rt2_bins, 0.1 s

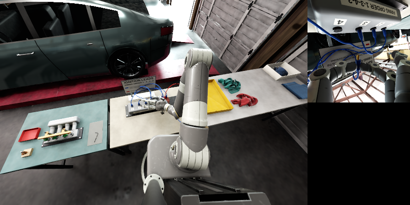R 529 167 899, 66 70 -27, -64 71 28, 5, tips 0 -16 158, 30 95 176, 0 12 159, -30 96 176. Base. Camera 9 154 1653, 54 -2 -84, -3 -100 0

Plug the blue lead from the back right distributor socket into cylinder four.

0 134 124 123 121 116 124 255 128 128 128 128 128 128 128 128 128 128 128 128 128 128 128
